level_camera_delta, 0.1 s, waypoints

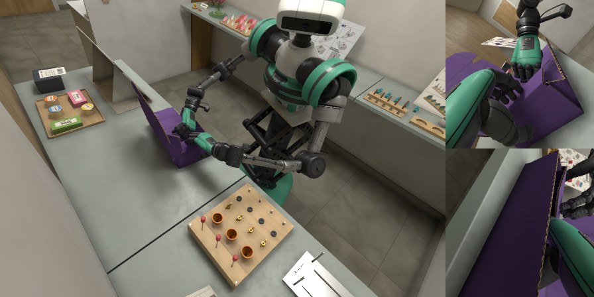R -126 740 736, -63 70 -34, 46 -2 -89, 59, tips 13 -3 125, 15 98 125, 6 43 74, -10 40 66, -22 39 59. L -33 686 627, -49 84 22, 48 47 -74, 53, tips 15 -14 124, 22 -85 126, 4 -80 125, -13 -80 122, -27 -83 110. Base. Camera 1574, 8 73 68, 99 -11 0

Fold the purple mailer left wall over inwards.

R499511500498499497485t513505501i500501500m500500499r500500499l500500499 L497507499516506496498t500500500i498506500m500501500l500501500 B500500500
